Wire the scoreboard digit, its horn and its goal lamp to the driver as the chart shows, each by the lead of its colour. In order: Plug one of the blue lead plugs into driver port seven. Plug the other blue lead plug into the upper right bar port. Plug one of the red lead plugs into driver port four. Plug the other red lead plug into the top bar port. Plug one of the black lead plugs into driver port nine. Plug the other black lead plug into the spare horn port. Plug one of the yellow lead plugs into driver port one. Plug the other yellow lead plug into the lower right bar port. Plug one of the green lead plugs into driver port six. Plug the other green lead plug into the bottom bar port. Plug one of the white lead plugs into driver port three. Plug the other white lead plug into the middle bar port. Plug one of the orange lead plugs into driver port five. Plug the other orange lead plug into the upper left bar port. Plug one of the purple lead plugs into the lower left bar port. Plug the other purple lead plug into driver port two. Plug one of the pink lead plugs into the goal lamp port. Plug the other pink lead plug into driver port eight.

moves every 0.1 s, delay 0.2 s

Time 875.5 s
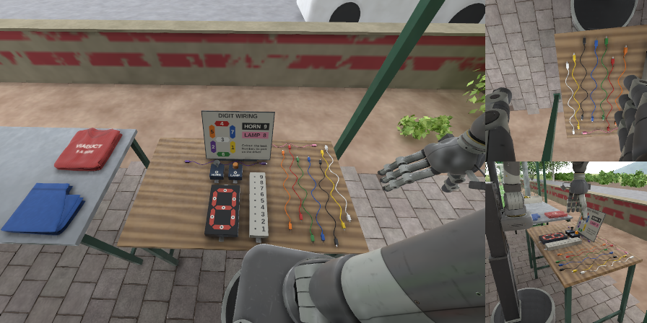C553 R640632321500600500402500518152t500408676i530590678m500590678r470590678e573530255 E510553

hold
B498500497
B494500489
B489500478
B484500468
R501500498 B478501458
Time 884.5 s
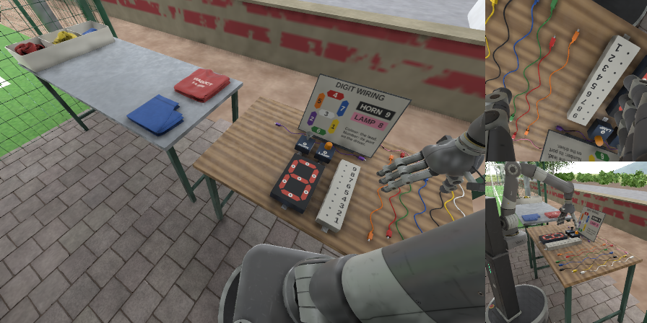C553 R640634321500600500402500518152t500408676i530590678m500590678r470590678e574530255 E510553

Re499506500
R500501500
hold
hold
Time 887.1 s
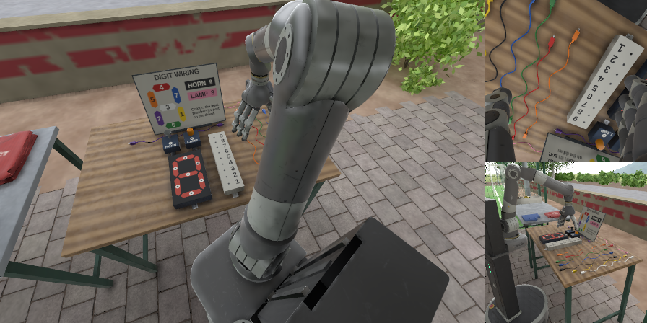C553 R517632393500600500423500436152t500408676i530595676m500590678r470595676e526530300 E459553

Ri500516489r500516489
Ri500513490r500513490
Ri500509493r500509493
hold
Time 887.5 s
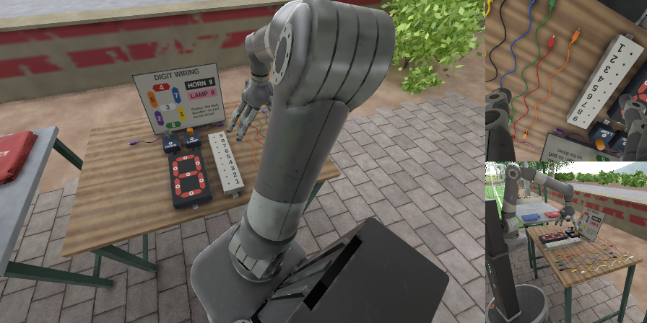C553 R517632393500600500423500436152t500407676i530619662m500590678r470619662e526530300 E459553

R500500501t500504500m500497500
R494497505498505499500t500512500m500489500
R487494511495510498500m500488500
R484493514492516497500t500510499m500489499
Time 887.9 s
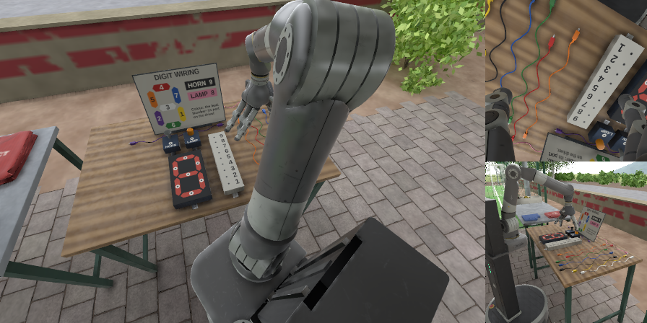C553 R516632394501600499421500438150t500412676i530625657m500586679r470625657e526531302 E460553

R486494513489521497500t500508499m500490499
R488494511487525498500t500507500m500489500
R489495511486527499500t500507500m500488500
R489496511486527501500t500507500m500488500
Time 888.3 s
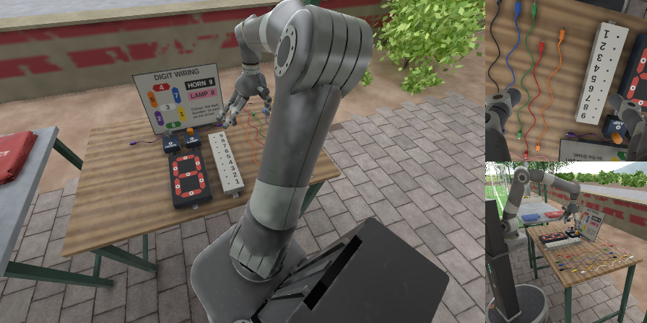C553 R510628399501598483406495466124t500423676i530625657m500571678r470625657e529537317 E459553

R490496510486527502500t500507500m500488500
R492496509486527504500t500508500m500488500
R493496509486527506500t500508500m500488500
R493496508487527508500t500509500m500488497
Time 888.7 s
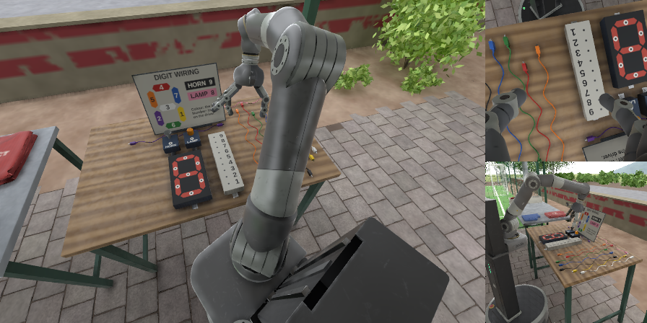C553 R505626403487592464401489510102t500431676i530625657m500556678r470625657e531546332 E459553

R492496508488527509500t500509499m500488491
R493496508489527510500t500510500m500487486
R492496508490526511500t500510500m500488486
R492495508492525512500t500510500m500489490
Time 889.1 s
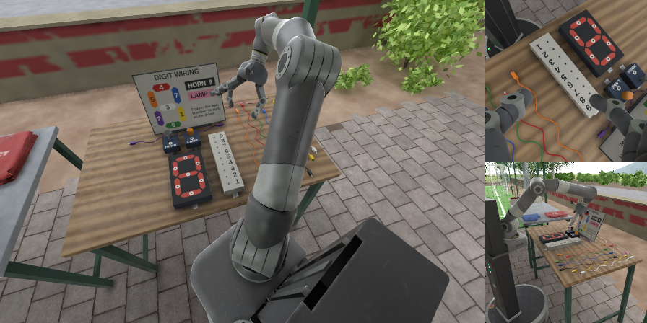C553 R501624407458581459416483552076t500441676i530625657m500540670r470625657e535553338 E459553

R491495507494524512500t500510496m500490495e516497490
R491495507496521511500t500512490m500491498
R490495508498517510500t500512486m500495500
R488495509499513507500t500513485m500496500
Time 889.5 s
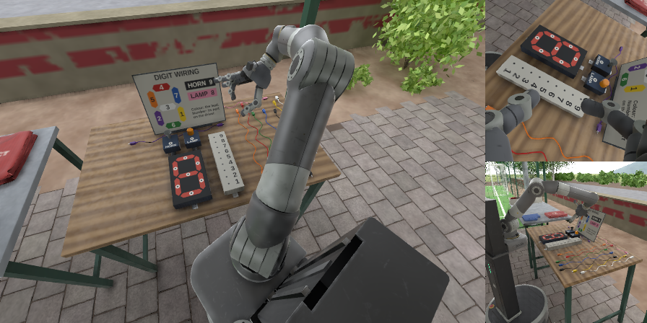C553 R496622411432568470443478580050t500454673i530625657m500527660r470625657e541552335 E459553

R488494509499509505500t500511490
R492496505500505503500t500508495m500498500
R498499502t500506499
Rt500505500
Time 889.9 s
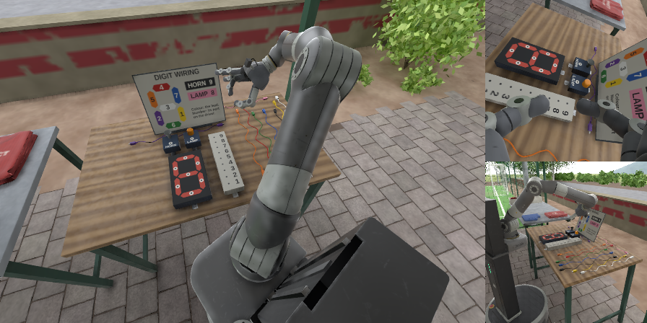C553 R492619415424561480457476587032t500468657i530625657m500523660r470625657e541551334 E460553

hold
R501501501t500505499i500499501m500496498r500499501
R508502508t500501500i500499500m500499500r500499500
R517505517500501500500t500504499i500498502m500493497r500498502
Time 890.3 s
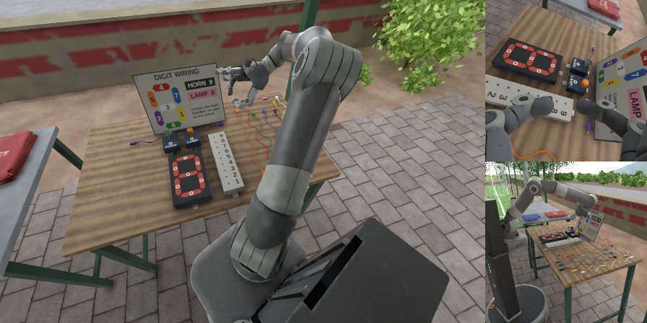C553 R492619415423561480458475587026t500473657i530625657m500522660r470625657e542551334 E459553

R524514527499507499500t500501501i500501499m500502501r500501499
R527523533499514499500i500504496r500504496
R529530536499522499500i500503497r500503497
R530534539499528498500i500503497r500503497
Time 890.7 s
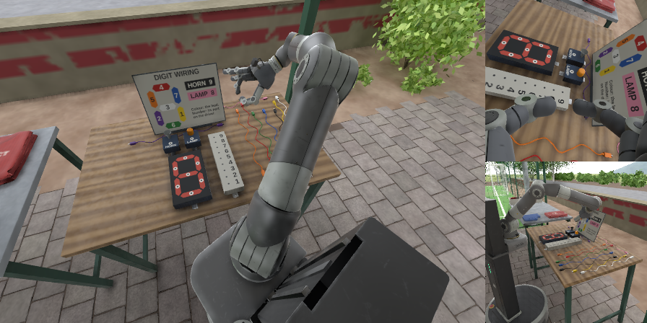C553 R502625426422562488467477591022t500475658i530622659m500521659r470622659e545558340 E459553

R529534538499531497500i500504496r500504496
R527533535498532497500
R525532534498533498500
R524531533498534498500
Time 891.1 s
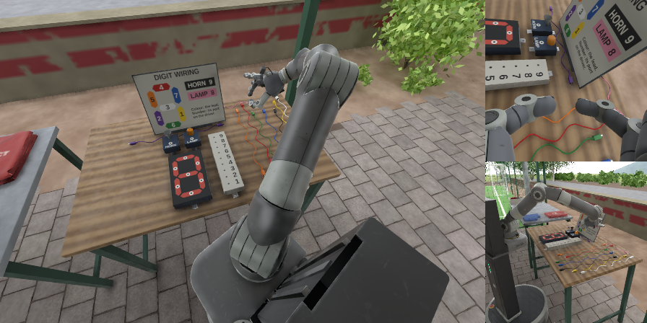C553 R515641443426564519509481598024t500475658i530622660m500523660r470622660e547560340 E459553

R524531533498533498500
R523532533498533498500
R522535534498533499500
R521536535498533499500
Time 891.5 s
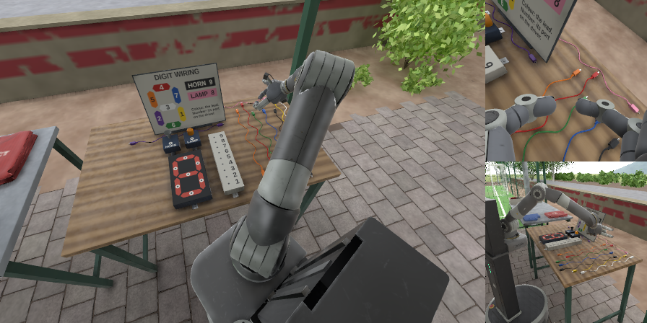C553 R526655459444567549554485583024t500475658i530622660m500523660r470622659e544560342 E460553

R519538534498531500500
R517538532498528500500
R513536528498523500500
R508531524499517499500
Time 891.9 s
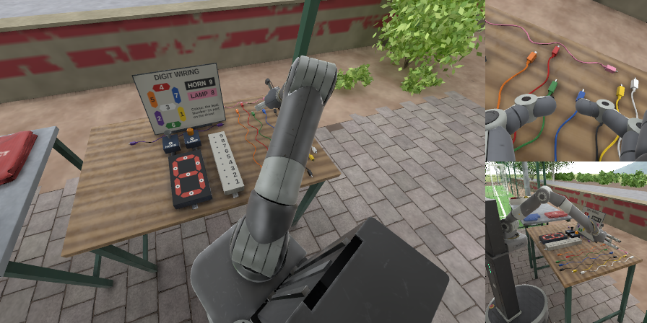C553 R535672475469569565585489552024t500475658i530622660m500523660r470622659e540567350 E460553

R504526517500511499500
R501520512501506499500
R501511506501503499500
R500504502
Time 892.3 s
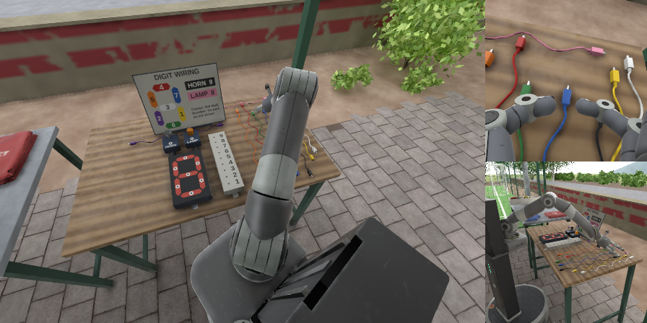C553 R538684483481570569593489536024t500475658i530622660m500523660r470622660e537576357 E460553

hold
hold
R500504502
R499509505
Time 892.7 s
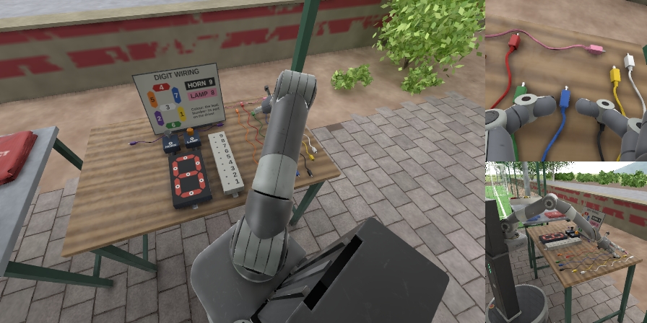C553 R538685483482570569593489535024t500475658i530622660m500523660r470622660e537577357 E459553

R499513506
R499513505500501501500
R500510503
R500509501500500500500
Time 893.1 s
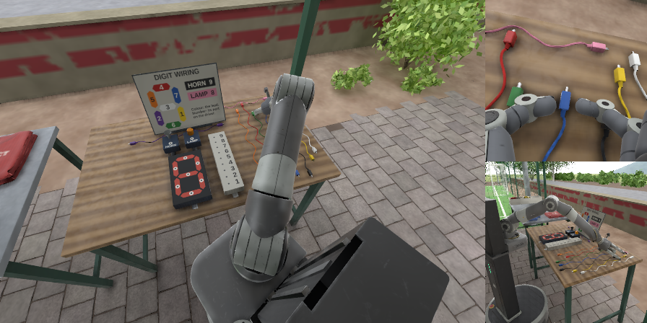C553 R538690486482570569593489535024t500475658i530622660m500523660r470622660e537582360 E460553

R500505501r500502498
Rr500502498
Rr500503498
Rr500503497
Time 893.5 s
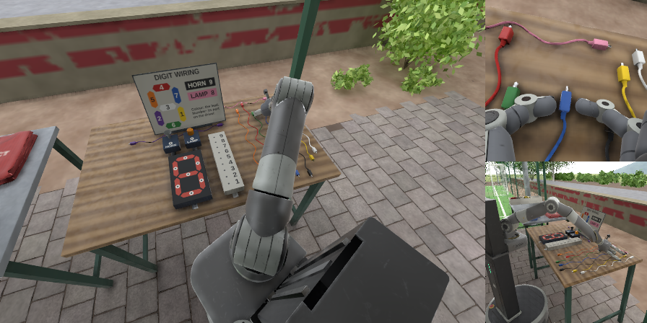C553 R538691486483570569593488535024t500475658i530622660m500523660r470623659e538583361 E459553

Rr500503497
Rt500504500i500503497m500496500r500501499
Rt500505500m500495500
R501502500m500495500r500499501
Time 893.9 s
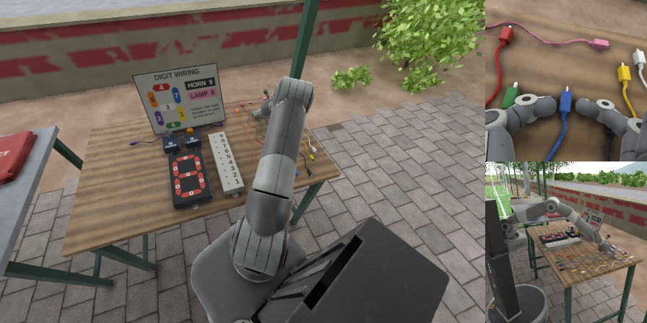C553 R537692486482570569593489535023t500476658i530622660m500522660r470626656e537584361 E459553

Rt500504500m500495500
Rm500495500
Rt500503500m500495500
Rt500499500m500499500
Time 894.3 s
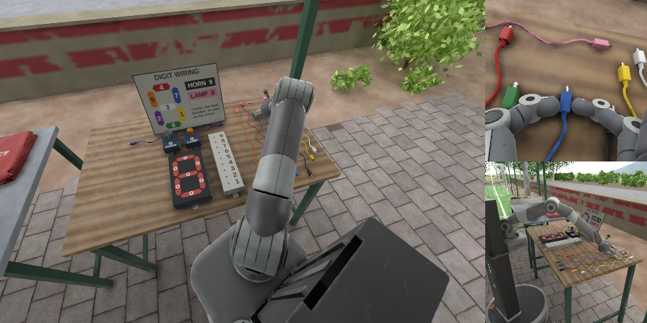C553 R537692486482570569593489535012t500480658i530621660m500516660r470626656e538584361 E459553

Rt500508496i500502499m500485492r500496504
Rt500517489i500498501m500472480r500493506
Rt500524484i500494505m500464471
Ri500492506m500465472r500492507
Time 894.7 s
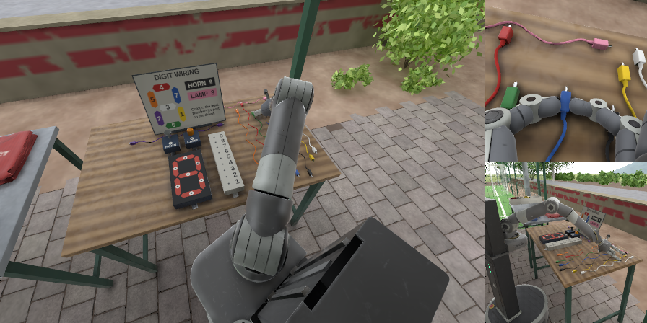C553 R538692486483570569593489535008t500481657i530621660m500513659r470625657e538584361 E459553

Rt500523485i500492506r500492506
Rt500523485i500492506
Ri500492505m500464472r500492506
Rt500523485i500492505r500492506
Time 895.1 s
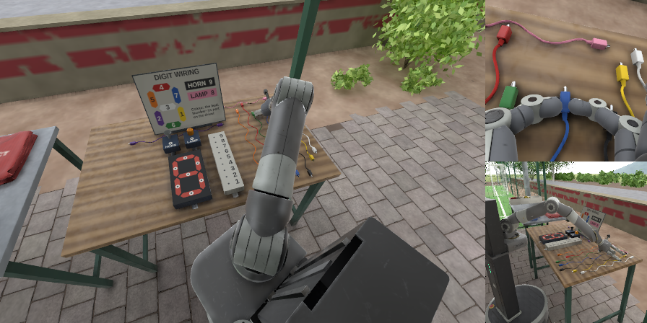C553 R538691487484570569593488534007t500483657i530612667m500513659r470621660e537583361 E459553

Ri500509493r500506495
Ri500519485r500511490
Ri500519485r500513488
Rr500507493
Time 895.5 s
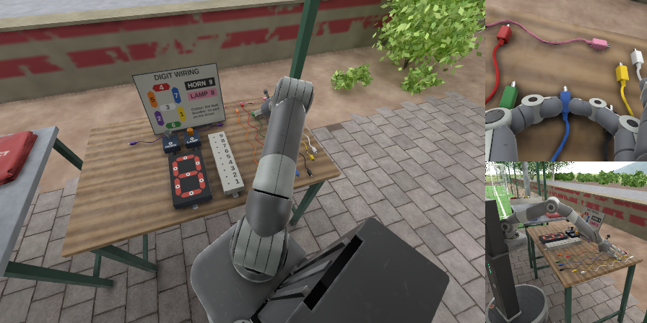C553 R538692486483570569593488535007t500483657i530615664m500513660r470626656e537584361 E459553

Rr500499501
Rr500495505
hold
hold
hold
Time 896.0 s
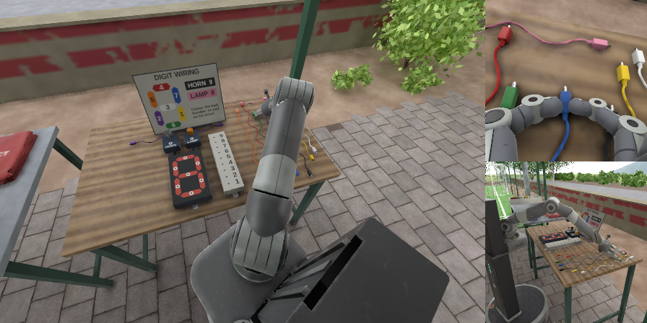C553 R538692486483570569593489535007t500483657i530626655m500513660r470629652e538584361 E459553

hold
R501490494
R503477487499501501500
R506462484498505501500
R507454484496509501500
R508448492496512501500
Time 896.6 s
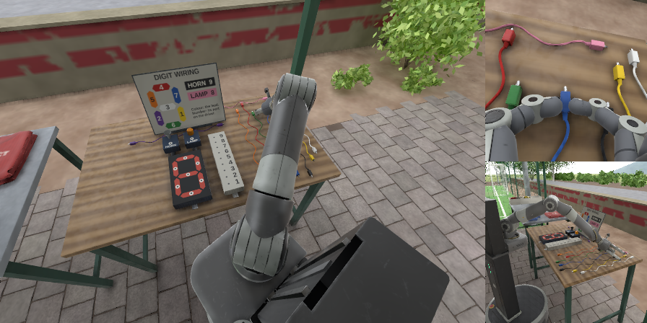C553 R539685483484570569594490533007t500483657i530626655m500513660r470627654e536574356 E460553

R511445502496512501500
R512452515495510501500
R510462526494509500500
R504471530494506500500
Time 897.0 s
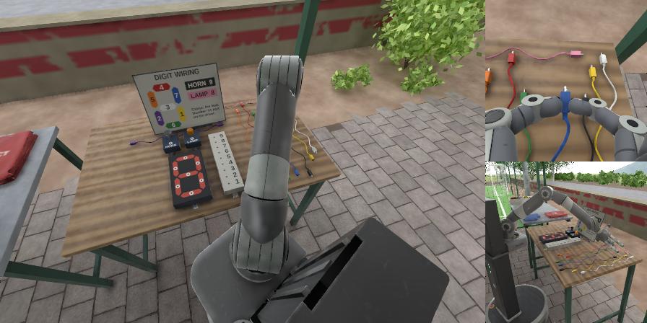C553 R544662481493574567598493517007t500483657i530626655m500513660r470627654e519565353 E459553

R499475528494503500500
R491480515493500499500
R473489489489496498500
R460496468485492498500
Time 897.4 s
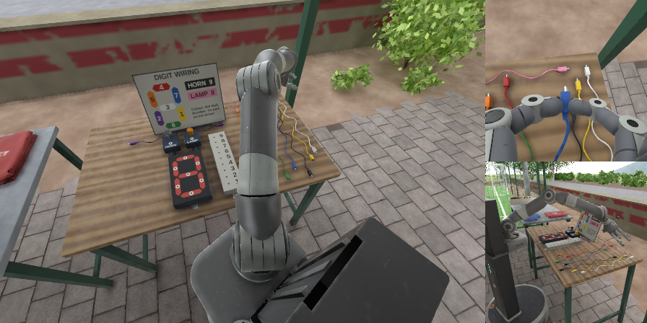C553 R545650492498580560599495510007t500483657i530626655m500513660r470627654e513576360 E460553

R458501458482488496500
R462507455480485495500
R462509454479483494500
R462509453479482492500
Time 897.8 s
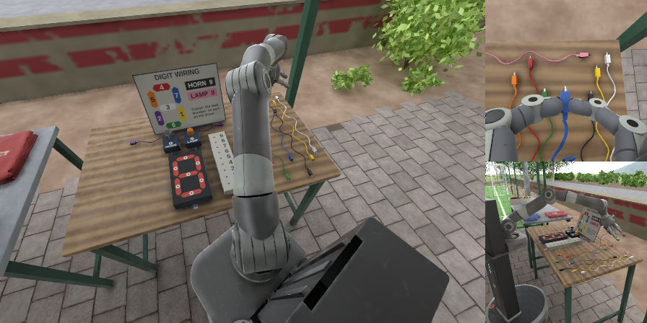C553 R529649478495592539597495525007t500483657i530626655m500513660r470627654e504571357 E459553

R461509453479482491500
R461510452479482490500
R461510452480482488500
R461510452481482487500
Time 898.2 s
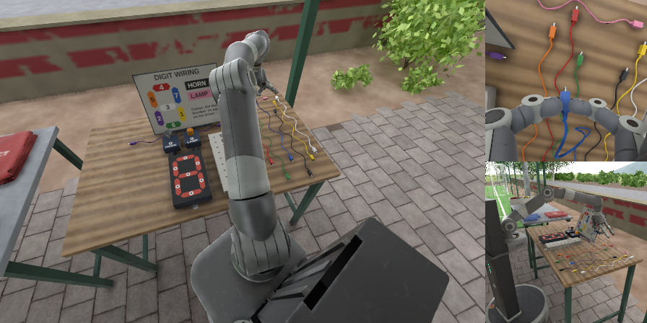C553 R512653457501600509586495551007t500483657i530626655m500513660r470627654e493570354 E459553

R460511452482482486500
R460512452483482484500
R460513452484483483500
R461513453486483483500
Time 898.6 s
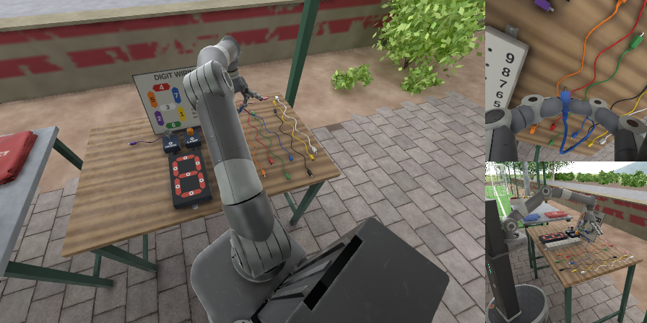C553 R495657436522596486568495573007t500483657i530626655m500513660r470627655e476570348 E459553

R464514455488484484500
R468515459489485485500
R473515466491487486500
R479516472493490488500
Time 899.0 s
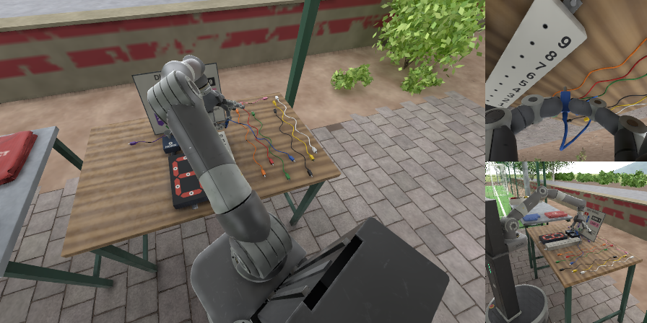C553 R480662416550584478547495588007t500483657i530626655m500513660r470627655e458572338 E459553

R485516480496493492500
R491514487497496496500
R496507494
hold
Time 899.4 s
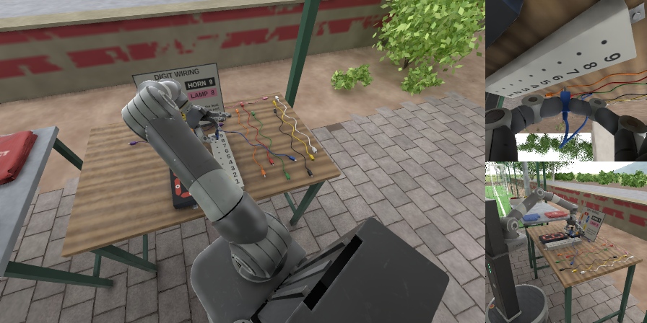C553 R471669405565573480534496594007t500483657i530626655m500513660r470627655e450577333 E460553

hold
R500505501
R500510501
R500512501e495508501
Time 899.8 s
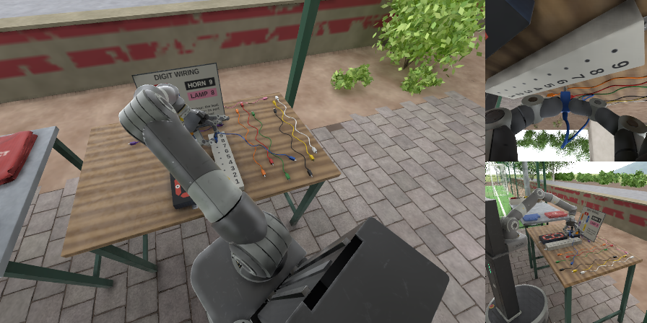C553 R471670405565573479533497594007t500483657i530626655m500513660r470627655e449578333 E459553

R500511500
R500510500
R500508500
R500507500
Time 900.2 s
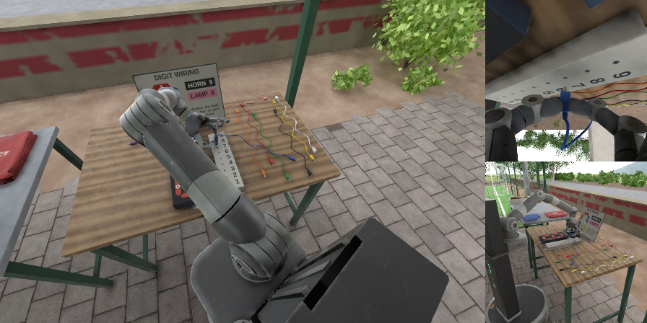C553 R471676405566572479533497594007t500483657i530626655m500513660r470627655e448581334 E459553

R500507500
R501507500
R500507500
R501508500
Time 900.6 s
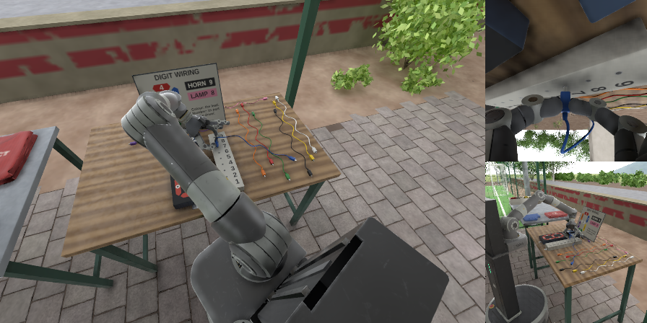C553 R471679405565573479533497594007t500483657i530626655m500513660r470627655e447583335 E459553

R501509500
hold
hold
R500502500t500518489m500471480
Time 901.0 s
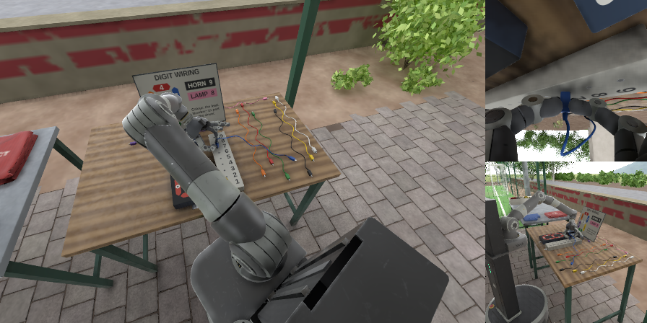C553 R471681405565573479533497594007t500483657i530626655m500513660r470627655e447584336 E459553

R500500500t500506497m500488495
Rt500499500m500500501
R500498500t500498500m500502500
R497487501t500497500m500503500
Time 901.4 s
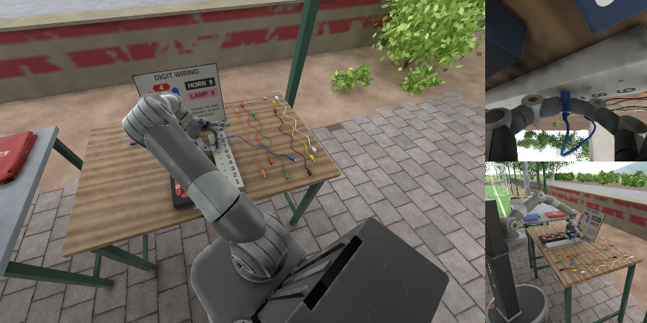C553 R471680405565573479533497594008t500482657i530626655m500514660r470627655e447583335 E459553

R497475503t500496499m500503499
R511466502t500492500i500499501m500508499r500499501
R529466500501501499500t500495501m500507500r500498502
R546473498501502499500m500505500
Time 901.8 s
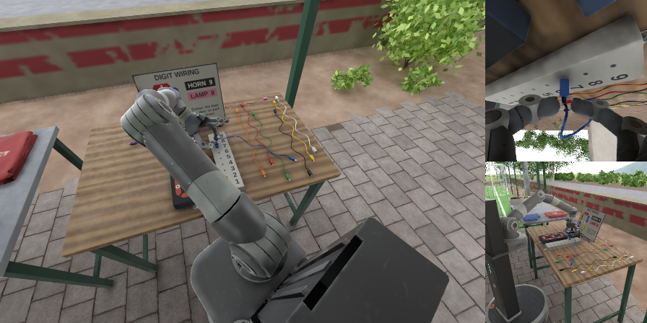C553 R472671406565573479533497594017t500478657i530626655m500518660r470627655e449578333 E459553

R556483496501502499500i500499501
R561491495501502499500
R561496494501502499500
R562499494501502498500
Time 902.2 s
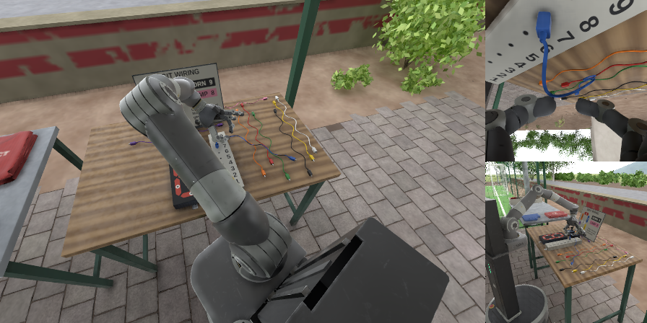C553 R495662404565573479536495593025t500475658i530625656m500523660r470625656e456567331 E459553

R562501493501502498500
R561503493501502498500
R560507493502502499500
R560512493502502499500
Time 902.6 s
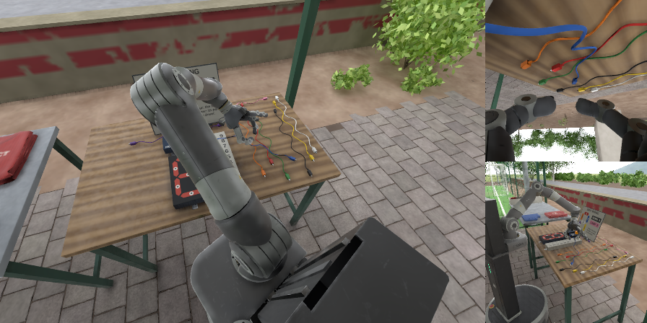C553 R523663401566571477539493592025t500474658i530625657m500523660r470625656e464562333 E459553

R558517492
R551523493501501499500
R544526493501501499500
R534528494501501499500
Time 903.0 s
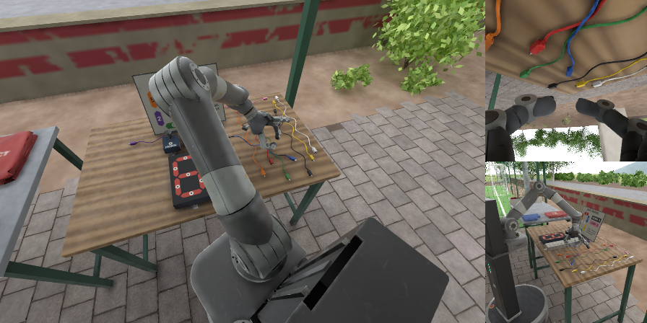C553 R549670397566571476542491590025t500475658i530625657m500523660r470625656e472563340 E459553

R525528495
R517525496501500499500
R511519497
R505510498
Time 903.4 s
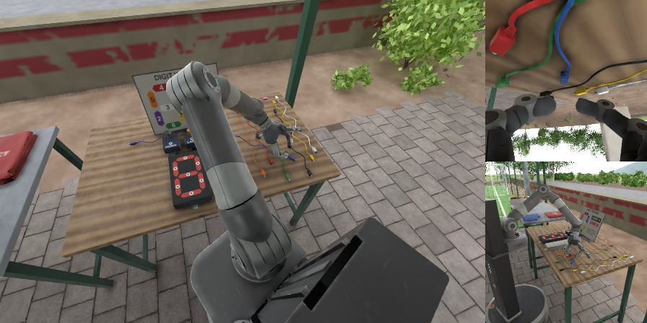C553 R561682394567570476543490590025t500475658i530625657m500523660r470625656e475570347 E460553

R501503499
hold
hold
R503504499
R506509498500499500500
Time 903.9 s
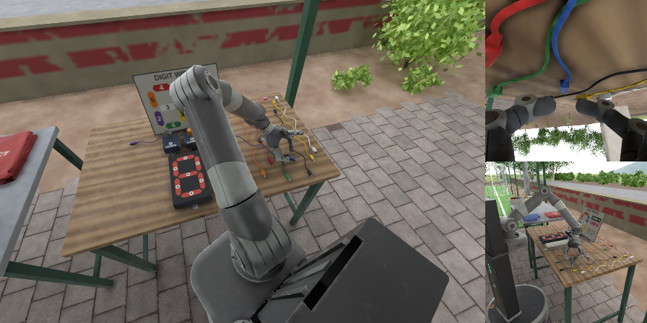C553 R563685394567570476543489590025t500475658i530625657m500523660r470625656e475571349 E459553

R507512499500498500500
R505512499
R503511498
R502509499
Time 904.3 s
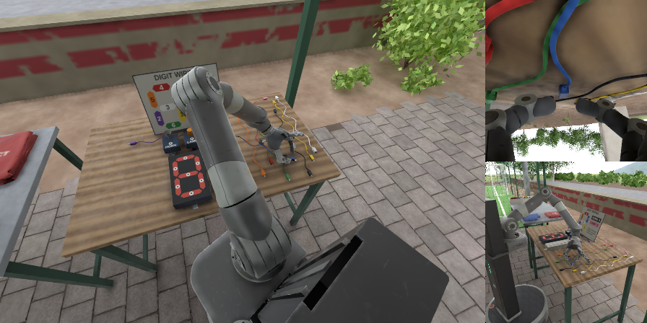C553 R565689394568570478541489590025t500475658i530625657m500523660r470625656e476574351 E459553

hold
R500503500
R500502501499500501500i500498502
hold
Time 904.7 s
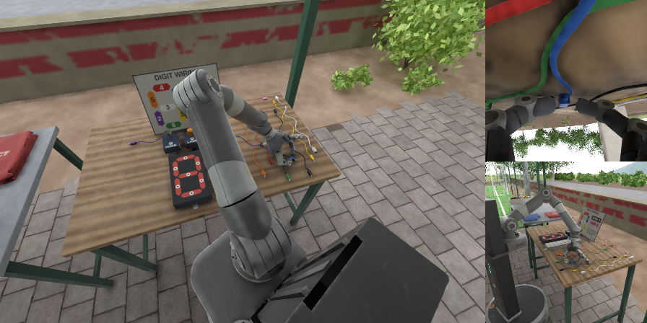C553 R566692393568570479541488590025t500475658i530626655m500523660r470625656e476575351 E459553

Rt500505500m500496500
Rm500495500
Rm500495500
Rt500503500i500499501m500495500
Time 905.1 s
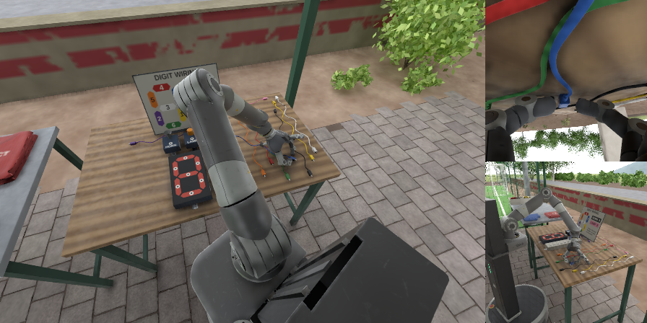C553 R566692393567571479541488590022t500476658i530626656m500521660r470625656e476575351 E459553

Rt500503500m500495500
Rm500495500
Rt500503500m500495500
Rt500503498i500497503m500493496r500498502
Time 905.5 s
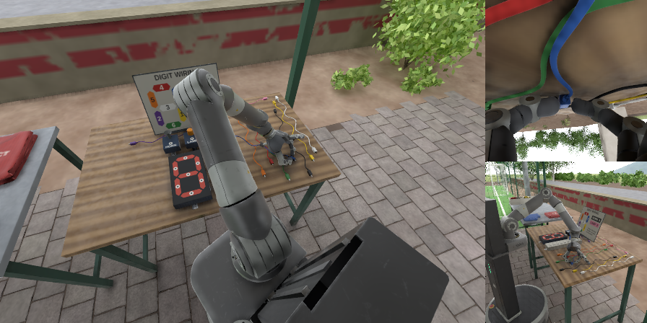C553 R566692393567571479541488590012t500480658i530627655m500516660r470625656e476575351 E459553

Rt500513492i500494505m500478486r500493506
Rt500522486i500492507m500467475r500493506
Rt500524484m500465472r500492506
Rm500466473r500492506
